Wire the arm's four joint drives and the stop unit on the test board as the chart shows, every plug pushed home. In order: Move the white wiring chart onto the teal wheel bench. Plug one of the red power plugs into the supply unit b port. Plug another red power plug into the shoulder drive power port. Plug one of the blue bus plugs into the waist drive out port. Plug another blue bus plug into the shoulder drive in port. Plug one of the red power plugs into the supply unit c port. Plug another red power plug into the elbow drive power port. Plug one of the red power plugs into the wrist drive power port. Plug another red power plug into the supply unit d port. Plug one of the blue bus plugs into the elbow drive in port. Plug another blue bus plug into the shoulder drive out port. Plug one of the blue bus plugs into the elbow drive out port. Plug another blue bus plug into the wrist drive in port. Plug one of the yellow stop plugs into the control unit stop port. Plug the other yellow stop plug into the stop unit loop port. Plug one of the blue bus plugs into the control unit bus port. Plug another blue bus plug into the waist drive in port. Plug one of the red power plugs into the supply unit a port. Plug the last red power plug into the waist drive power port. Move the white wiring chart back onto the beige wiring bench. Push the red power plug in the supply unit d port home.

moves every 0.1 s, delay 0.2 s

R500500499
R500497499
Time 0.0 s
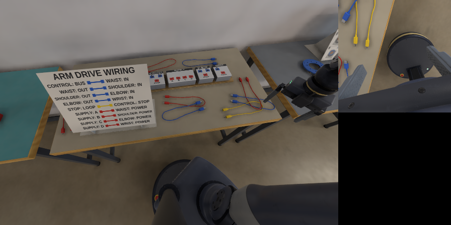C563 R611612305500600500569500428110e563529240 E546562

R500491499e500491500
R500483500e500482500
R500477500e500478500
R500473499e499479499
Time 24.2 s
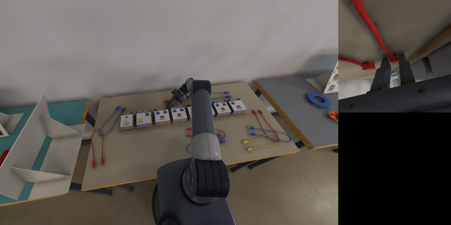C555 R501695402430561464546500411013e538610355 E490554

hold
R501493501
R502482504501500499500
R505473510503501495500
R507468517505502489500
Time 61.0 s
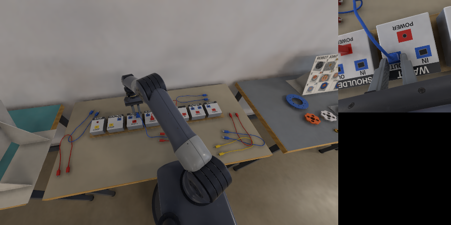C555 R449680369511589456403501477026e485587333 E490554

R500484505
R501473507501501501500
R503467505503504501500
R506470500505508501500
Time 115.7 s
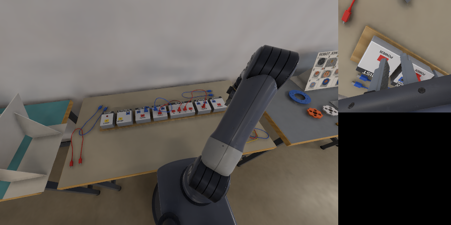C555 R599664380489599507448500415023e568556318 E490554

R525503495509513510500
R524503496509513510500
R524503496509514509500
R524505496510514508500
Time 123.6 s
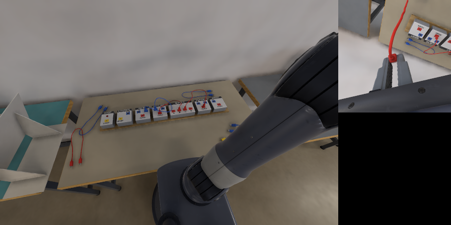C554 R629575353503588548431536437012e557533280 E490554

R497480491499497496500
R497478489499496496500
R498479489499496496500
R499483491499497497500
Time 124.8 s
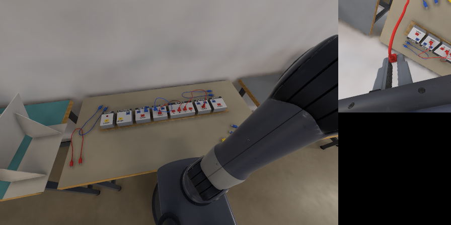C554 R627560345507589545441540430012e554532277 E490554

hold
hold
hold
hold
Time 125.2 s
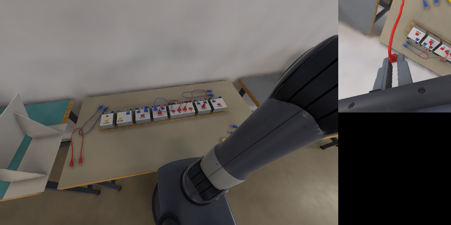C554 R627560345507589545441540430012e554532277 E490554

hold
hold
hold
hold
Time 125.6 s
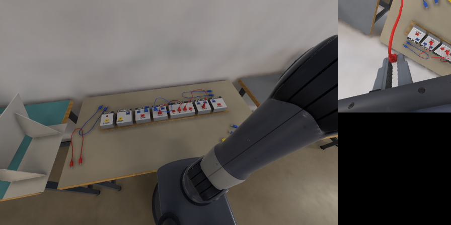C554 R627560345507589545441540430012e554532277 E490554

hold
R500500500
hold
hold
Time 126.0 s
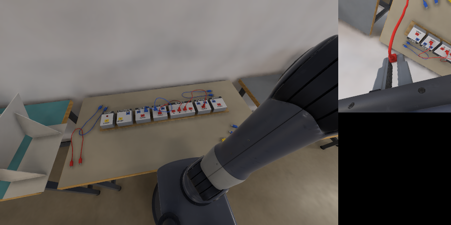C554 R627560345507589545441540430012e554532277 E490554

hold
hold
hold
hold
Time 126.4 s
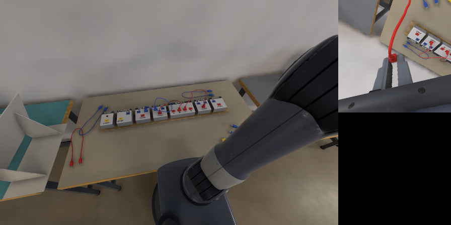C554 R627560345507589545441540430012e554532277 E490554

hold
hold
hold
hold
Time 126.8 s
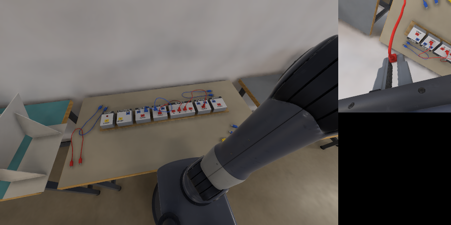C554 R627560345507589545441540430012e554532277 E490554

hold
hold
hold
hold
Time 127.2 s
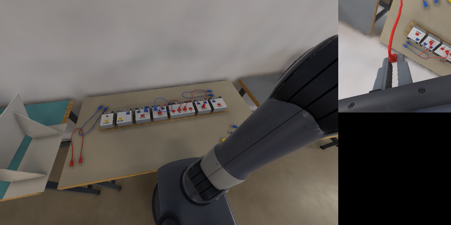C554 R627560345507589545441540430012e554532277 E490554

hold
hold
hold
hold
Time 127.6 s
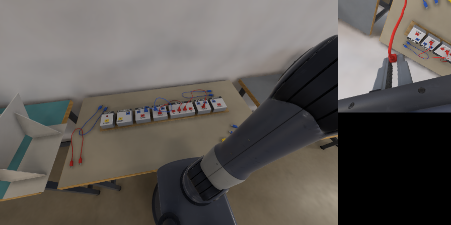C554 R627560345507589545441540430012e554532277 E490554

hold
hold
hold
hold
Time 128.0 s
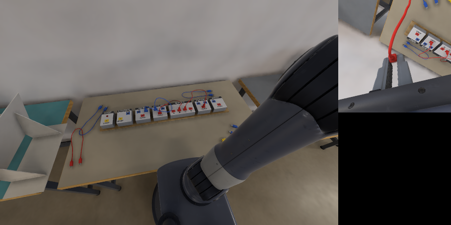C554 R627560345507589545441540430012e554532277 E490554

hold
hold
hold
hold
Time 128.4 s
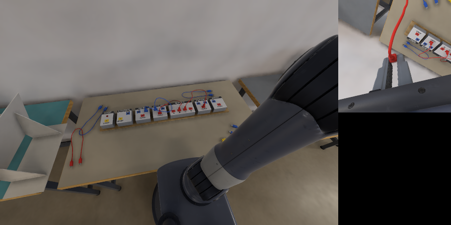C554 R627560345507589545441540430012e554532277 E490554

hold
hold
hold
hold
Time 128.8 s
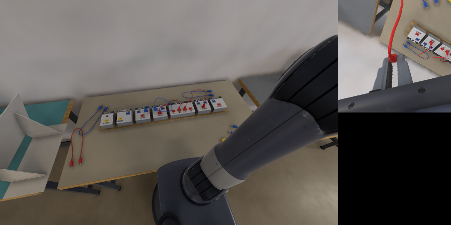C554 R627560345507589545441540430012e554532277 E490554

hold
hold
hold
hold
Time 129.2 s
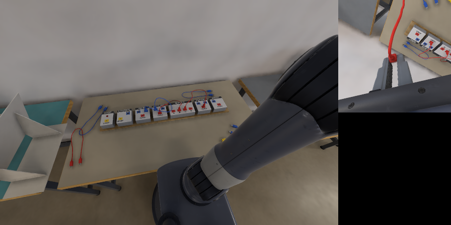C554 R627560345507589545441540430012e554532277 E490554

hold
hold
hold
hold
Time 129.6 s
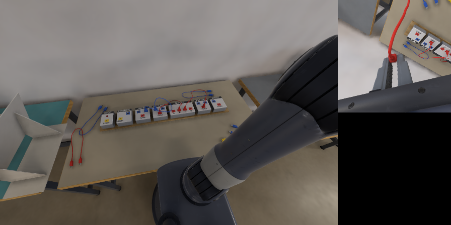C554 R627560345507589545441540430012e554532277 E490554

hold
hold
hold
hold
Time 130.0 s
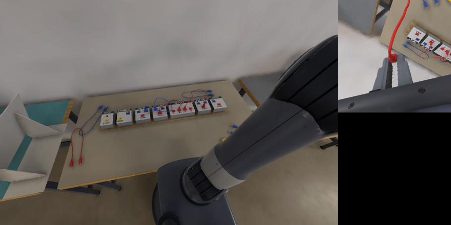C554 R627560345507589545441540430012e554532277 E490554

hold
hold
hold
hold
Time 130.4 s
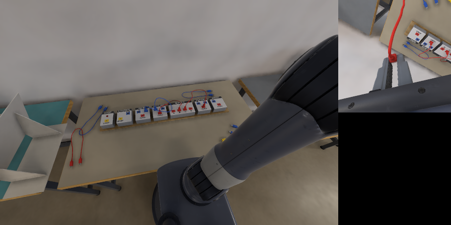C554 R627560345507589545441540430012e554532277 E490554

hold
hold
hold
hold
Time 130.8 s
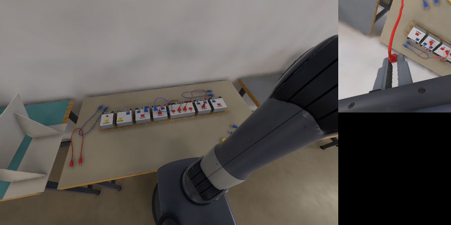C554 R627560345507589545441540430012e554532277 E490554

hold
hold
hold
hold
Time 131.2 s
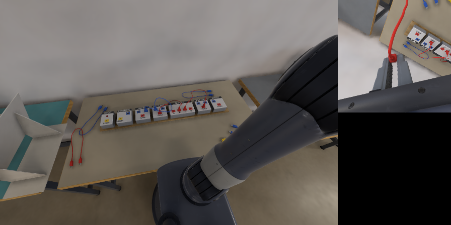C554 R627560345507589545441540430012e554532277 E490554

hold
hold
hold
hold
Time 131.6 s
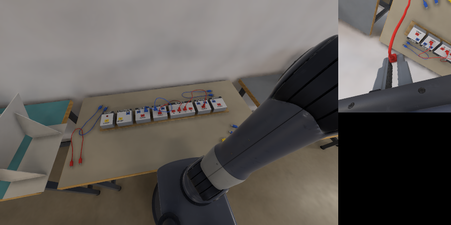C554 R627560345507589545441540430012e554532277 E490554

hold
hold
hold
hold
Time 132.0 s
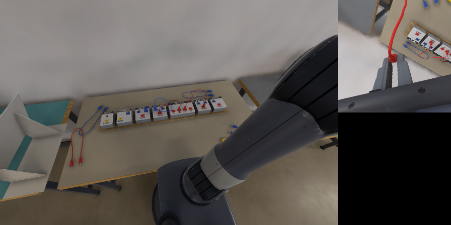C554 R627560345507589545441540430012e554532277 E490554

hold
hold
hold
hold
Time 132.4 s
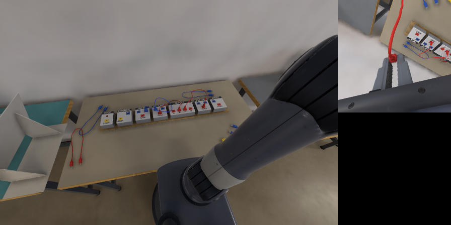C554 R627560345507589545441540430012e554532277 E490554

hold
hold
hold
hold
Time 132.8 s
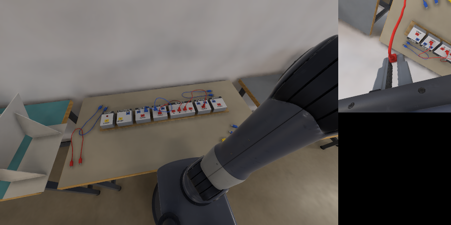C554 R627560345507589545441540430012e554532277 E490554

hold
hold
hold
hold
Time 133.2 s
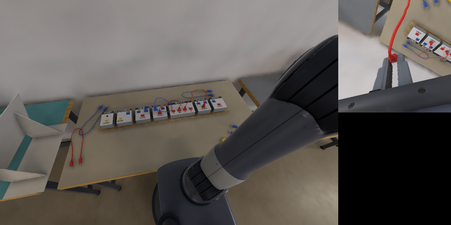C554 R627560345507589545441540430012e554532277 E490554

hold
hold
hold
hold
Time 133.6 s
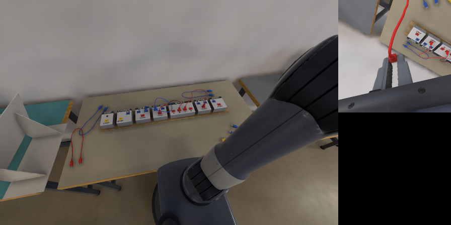C554 R627560345507589545441540430012e554532277 E490554

hold
hold
hold
hold
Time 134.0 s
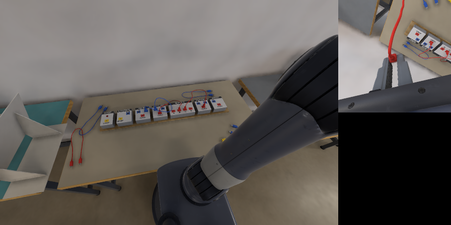C554 R627560345507589545441540430012e554532277 E490554

hold
hold
hold
hold
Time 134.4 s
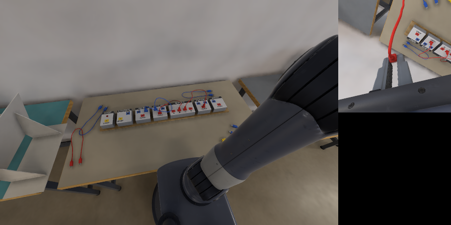C554 R627560345507589545441540430012e554532277 E490554

hold
hold
hold
hold
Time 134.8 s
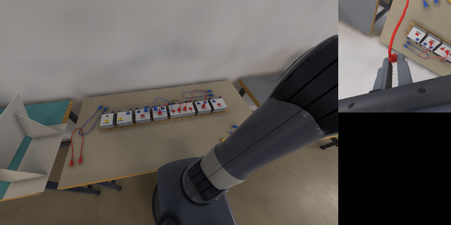C554 R627560345507589545441540430012e554532277 E490554

hold
hold
hold
hold
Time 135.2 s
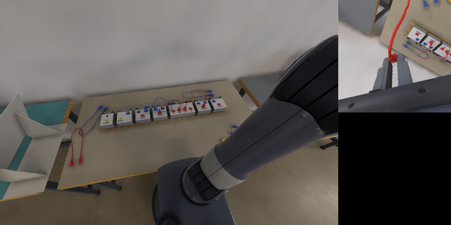C554 R627560345507589545441540430012e554532277 E490554

hold
hold
hold
hold
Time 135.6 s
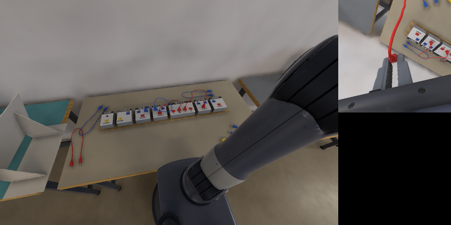C554 R627560345507589545441540430012e554532277 E490554

hold
hold
hold
hold
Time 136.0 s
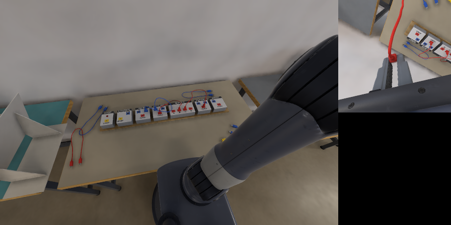C554 R627560345507589545441540430012e554532277 E490554

hold
hold
hold
hold
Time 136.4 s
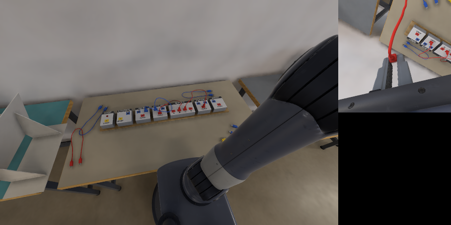C554 R627560345507589545441540430012e554532277 E490554

hold
hold
hold
hold
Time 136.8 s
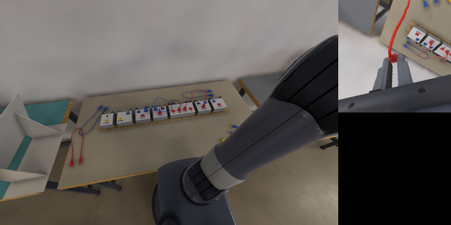C554 R627560345507589545441540430012e554532277 E490554

hold
R488499501499499499500
R476498502498498499500
R471497502497497499500
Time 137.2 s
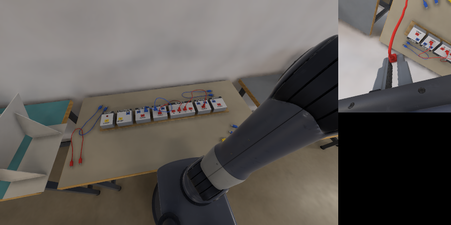C554 R627560345507589545442540430012e554532277 E490554

R471498501497497499500
R472499500497497499500
R470499499497497498500
R461498501496496498500
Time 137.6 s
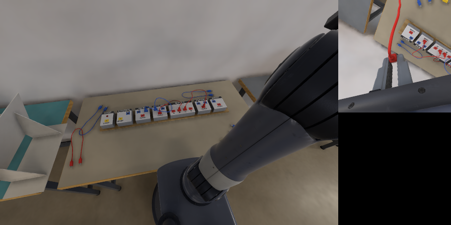C554 R615559346507591542445539426012e547531274 E490554

R451497502495495498500
R446498501494494497500
R444500500494493497500
R445503500494493497500
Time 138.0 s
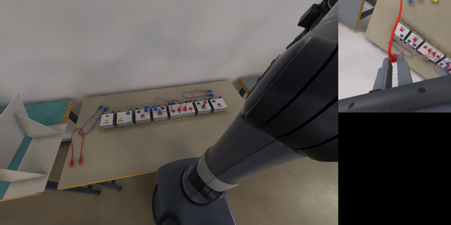C554 R596559347508593536452535420012e538529268 E490554

R448508500494494497500
R453514500495494496500
R458520500495493496500
R465525499494493496500
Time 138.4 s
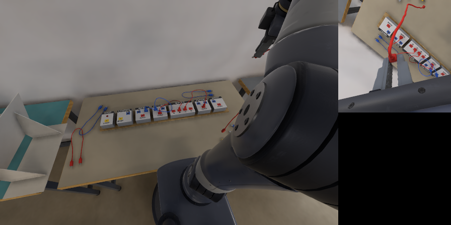C554 R573561347511595528462530413012e531529259 E490554

R470529500494494496500
R476531502495494496500
R479536503494494496500
R488540506495494495500
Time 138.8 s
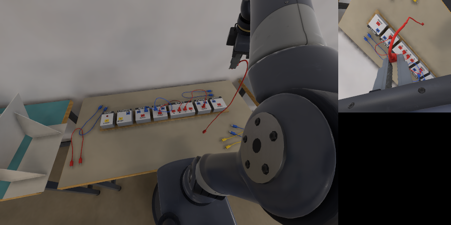C554 R558573347515596522472525407012e532530253 E490554

R498544509495494495500
R507545511495494495500
R512546514496494495500
R516544516496494495500
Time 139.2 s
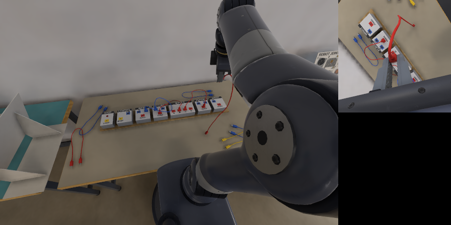C554 R554591350521597515483519403012e534530257 E490554

R519543518496494494500
R524541522496494494500
R527538525497495494500
R530537528497495494500
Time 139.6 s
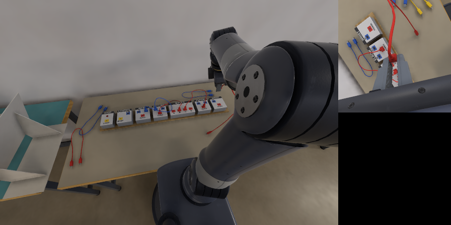C554 R562611358528596511493513401012e535529269 E490554

R530535530498495493500
R529535531498495493500
R527535531498495493500
R526537530498495493500
